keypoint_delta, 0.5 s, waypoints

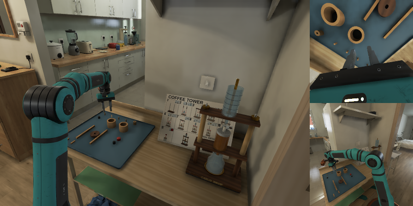R -305 561 1004, 6 99 -11, -90 1 -44, 35. Base. Camera 676, 2 44 90, 100 -4 0

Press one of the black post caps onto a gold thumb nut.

R418568551492501521479501529 B500500500
